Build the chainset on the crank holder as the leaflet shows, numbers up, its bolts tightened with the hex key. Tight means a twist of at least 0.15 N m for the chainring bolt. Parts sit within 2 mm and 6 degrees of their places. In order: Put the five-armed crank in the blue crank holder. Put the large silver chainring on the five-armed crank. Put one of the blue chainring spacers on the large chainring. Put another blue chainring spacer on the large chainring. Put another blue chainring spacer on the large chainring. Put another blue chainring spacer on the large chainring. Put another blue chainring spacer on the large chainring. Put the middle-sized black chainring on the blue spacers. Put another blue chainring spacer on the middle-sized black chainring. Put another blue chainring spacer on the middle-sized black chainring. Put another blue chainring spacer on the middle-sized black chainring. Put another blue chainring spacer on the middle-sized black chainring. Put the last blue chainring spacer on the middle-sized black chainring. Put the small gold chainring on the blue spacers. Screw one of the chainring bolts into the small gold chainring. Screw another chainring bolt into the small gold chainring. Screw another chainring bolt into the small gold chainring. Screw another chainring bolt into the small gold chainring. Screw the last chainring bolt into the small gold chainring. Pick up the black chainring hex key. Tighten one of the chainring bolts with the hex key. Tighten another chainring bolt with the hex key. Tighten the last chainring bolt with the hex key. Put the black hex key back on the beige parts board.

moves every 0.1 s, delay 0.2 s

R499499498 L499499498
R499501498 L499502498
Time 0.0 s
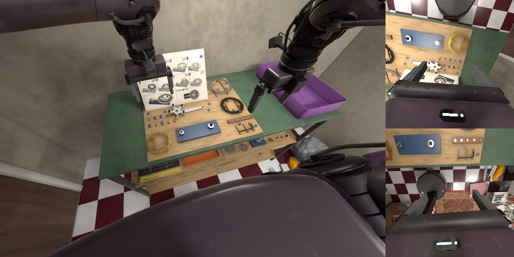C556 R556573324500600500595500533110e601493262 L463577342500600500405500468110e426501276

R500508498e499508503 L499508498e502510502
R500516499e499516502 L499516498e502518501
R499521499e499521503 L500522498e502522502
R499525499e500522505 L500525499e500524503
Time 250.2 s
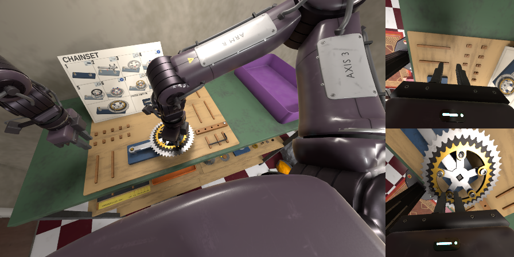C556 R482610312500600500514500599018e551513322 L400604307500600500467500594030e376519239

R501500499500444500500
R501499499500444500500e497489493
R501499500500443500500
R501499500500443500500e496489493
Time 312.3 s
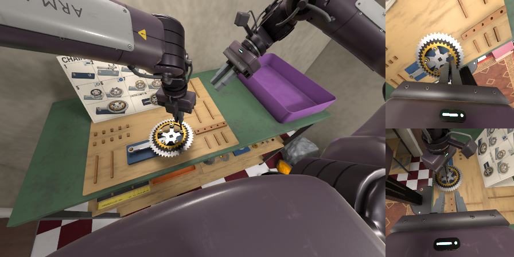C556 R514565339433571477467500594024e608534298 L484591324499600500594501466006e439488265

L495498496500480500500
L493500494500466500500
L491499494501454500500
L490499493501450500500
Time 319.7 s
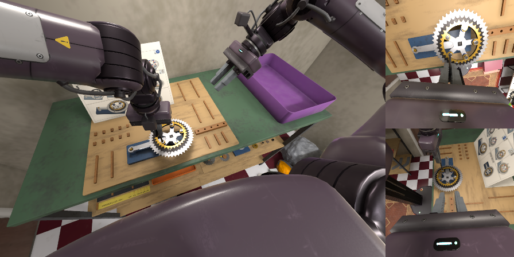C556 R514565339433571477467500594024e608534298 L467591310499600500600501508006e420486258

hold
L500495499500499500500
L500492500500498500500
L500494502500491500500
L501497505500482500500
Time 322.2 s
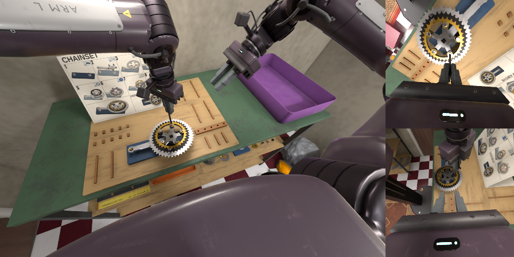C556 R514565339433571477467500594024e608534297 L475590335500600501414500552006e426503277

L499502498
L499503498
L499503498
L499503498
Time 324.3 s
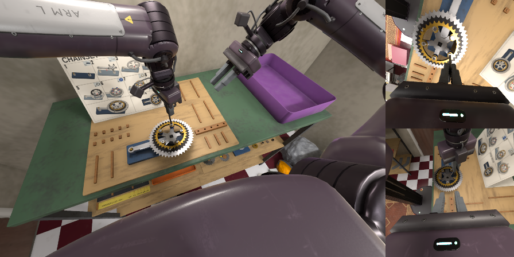C556 R514565339433571477467500594024e608534298 L475592334500600500440500580006e427502277

L500500497501515500500
L500500497501516500500
L499500498500516500500
L499500498500515500500
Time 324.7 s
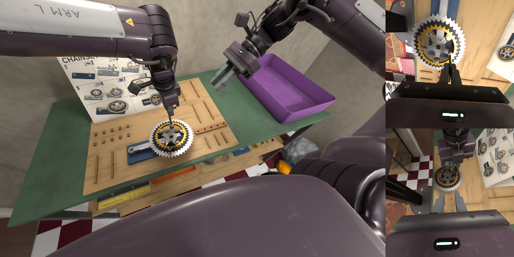C556 R514565339433571477467500594024e608534297 L475592333500600501461499592006e428500276

L499500498500515500500
L499500497500516500500
L500500497500515500500
L499500498500509500500
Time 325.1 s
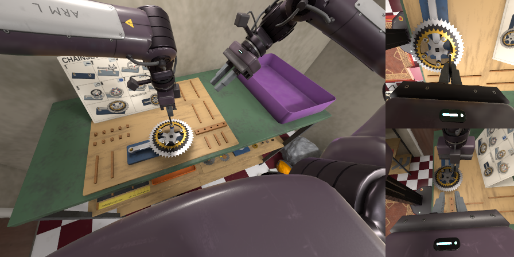C556 R514565339433571477467500594024e608534298 L475592333501600500485500599006e429499275

hold
hold
hold
L499501498
L500502498
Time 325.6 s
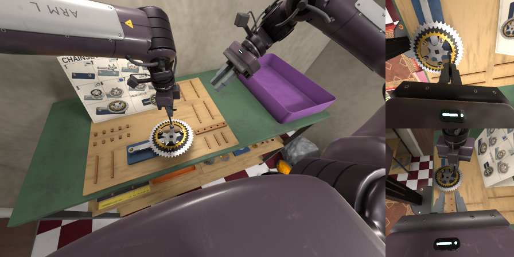C556 R514565339433571477467500594024e608534297 L475592333501600500496500600006e429498274

hold
hold
L499500498500500500500
hold
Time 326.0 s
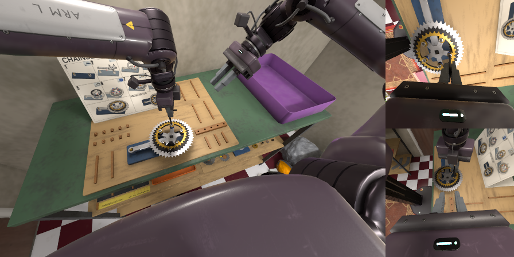C556 R514565339433571477467500594024e608534297 L476593333500600500496500600006e429498274

L499500498500501500500
L499500498500508500500
L499500498500515500500e507496497
L499500497500517500500
L499499497500518500500
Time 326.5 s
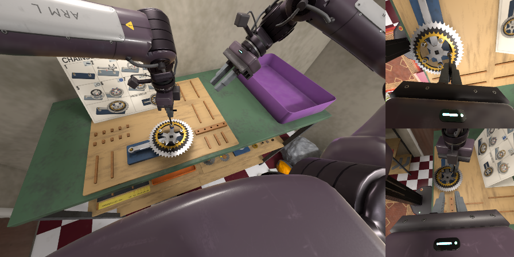C556 R514565339433571477467500594024e608534297 L476593333501600500504500600006e430497273

L499499497500518500500
L499499497500517500500
L499499497500517500500
L499499497500518500500
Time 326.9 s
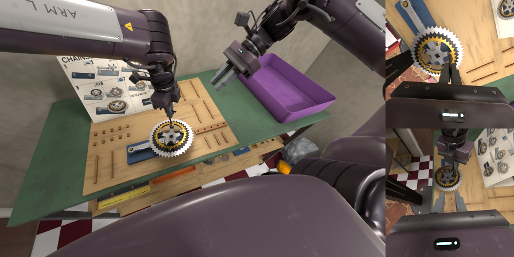C556 R514565339433571477467500594024e608534297 L475593332501600500532500595006e431495272

L499499497500518500500
L499499498500518500500
L499499498500518500500
L499499498500518500500
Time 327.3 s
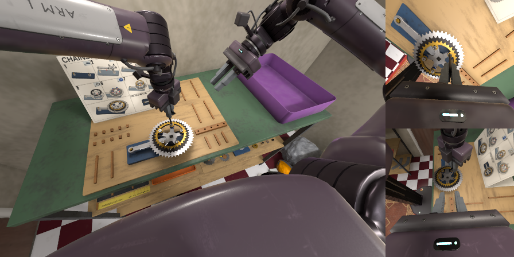C556 R514565339433571477467500594024e608534297 L475593332501600500556499583006e432494270

L499499497500518500500e508496497
L498499497500517500500
L498499498500517500500
L498499498500518500500
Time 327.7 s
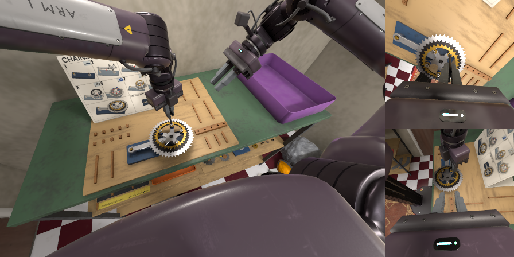C556 R514565339433571477467500594024e608534297 L475593331501600500577499564006e434491268

L498499498500518500500
L498499498501518500500
L498499498501518500500
L498499498500517501500
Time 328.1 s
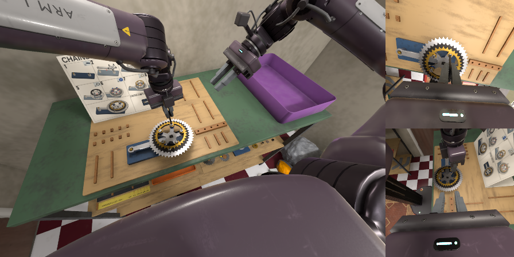C556 R514565339433571477467500594024e608534297 L474593331501600500590499543006e435491268

L498499498500517501500e503501502
L498499498500518500500
L498499498500518500500e500502503
L498499498500518500500
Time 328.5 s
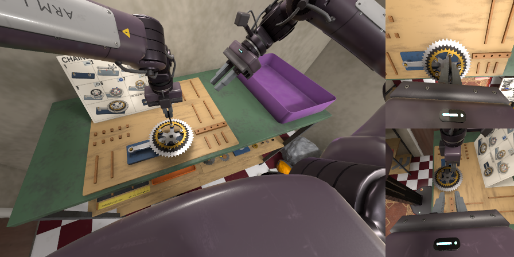C556 R514565339433571477467500594024e608534297 L474593331500600500599500517006e436490267

L498499498500518500500e501502502
L498499498500518500500
L498499499500518500500e500503504
L498499499500518500500
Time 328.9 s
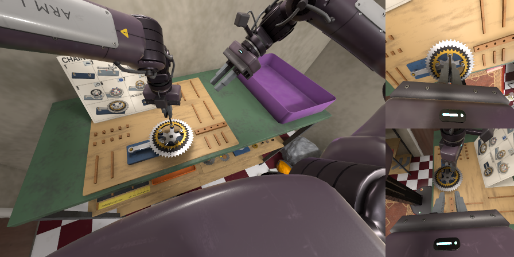C556 R514565339433571477467500594024e608534297 L473593331501600500599499489006e436490267

L498499499500518500500
L498499499500518500500e503502501
L498499499500514500500
L498499499500509500500
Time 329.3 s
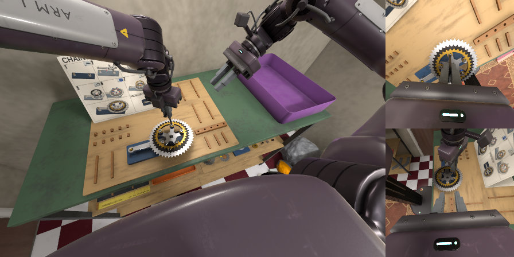C556 R514565339433571477467500594024e608534297 L473593331500600500593500463006e436490267

L499499498500499500500
hold
hold
hold
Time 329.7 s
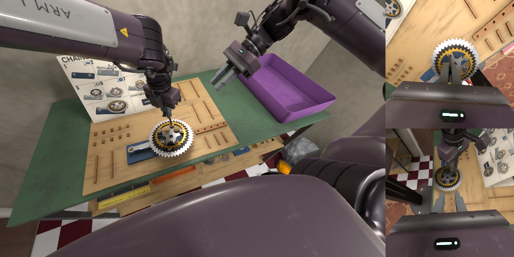C556 R514565339433571477467500594024e608534298 L473592331500600500589500454006e436490267

hold
L499499499500506500500
L499499499500511500500
L499499499500509500500e501503503
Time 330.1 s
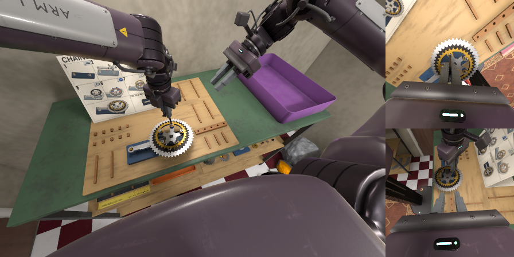C556 R514565339433571477467500594024e608534297 L473593331500600500588500453006e436490267

hold
hold
hold
hold
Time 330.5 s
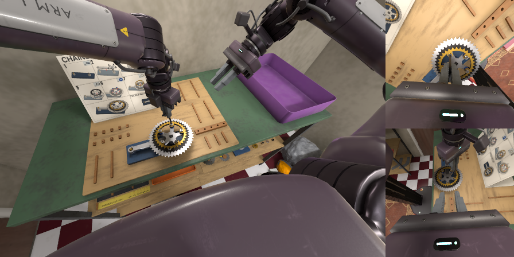C556 R514565339433571477467500594024e608534298 L473592331500600500584500446006e436490267

L499499498500498500500
L500499498500490500500
L500498498500488499500
L499497498
L499496499
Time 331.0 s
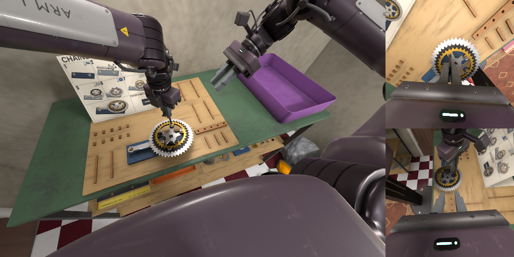C556 R514565339433571477467500594024e608534298 L473592331500600500588500452006e435490267

R500500498 L500495499
hold
L499498498
L499499498
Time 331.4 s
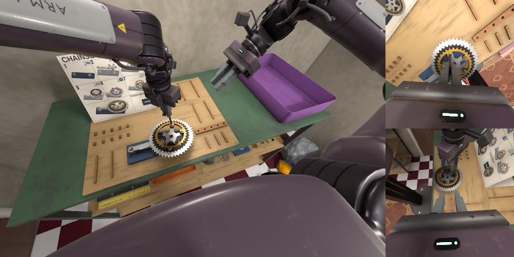C556 R514565339433571477467500594024e608534297 L473591331501600500590499456006e434490267

hold
hold
L500495499500499500500
L500491498500497500500
L500493496500489500500
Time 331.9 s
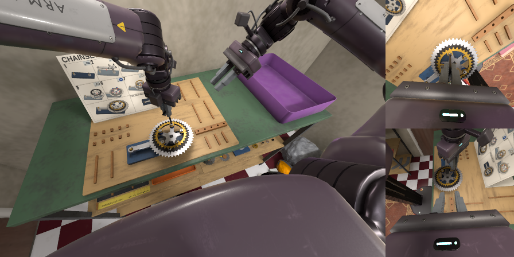C556 R514565339433571477467500594024e608534297 L473591331501600500590499456006e434490267

L501497494500478500500
L503500491500465501500
L504500489500454501500
L505499489500448500500e489508507
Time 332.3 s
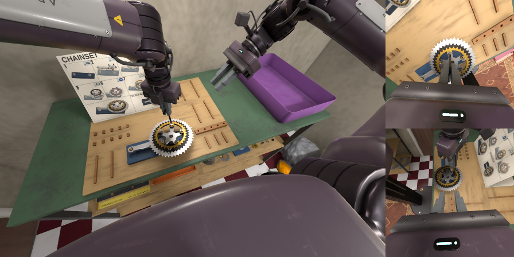C556 R514565339433571477467500594024e608534298 L473588330501600500597499474006e433490266

L505499489500447500500e490509507
L504500488500447500500e490511508
L505500488500447500500e491512509
L505499488500447500500e492512509
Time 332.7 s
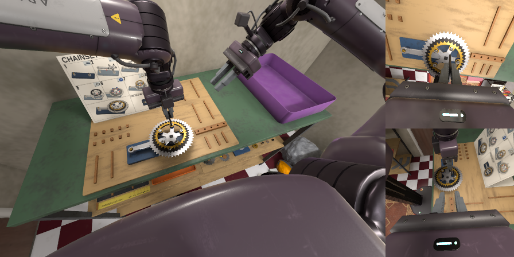C556 R514565339433571477467500594024e608534297 L476588326500600500588500548006e427493269

L505499488500447500500e493512509
L504499489500446500500e494512509
L504500488499446500500e496512508
L505500488499447500500e500505503
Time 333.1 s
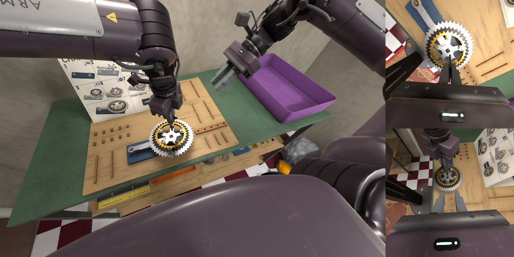C556 R514565339433571477467500594024e608534297 L478588321500600500514499599006e421499273

L505500488500447500500e500502502
L505502489500449500500e501500501
L504504490500455500500e501503503
L502503492500469500500e500505504
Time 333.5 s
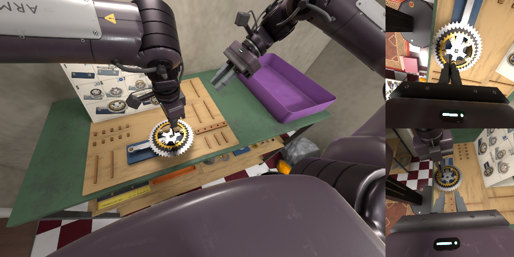C556 R514565339433571477467500594024e608534297 L480588317500600500445500584006e421501274

R499499499 L501501495500482500500
L500500498500492500500
hold
L499499498
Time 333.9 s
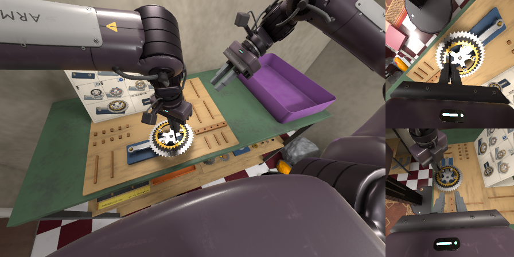C556 R514565339433571477467500594024e608534298 L482590314500600500412500547006e420502274

L499499498
hold
L499500498
L499502496
L499503497
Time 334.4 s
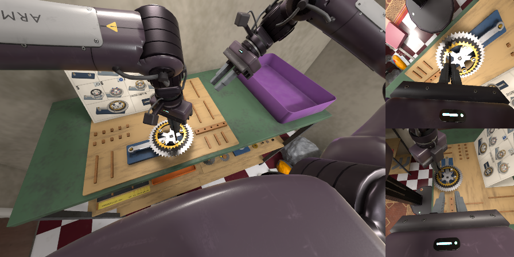C556 R514565339433571477467500594024e608534298 L482590314500600500411500545006e420502275

L500503498
L500503498
L500504498
hold
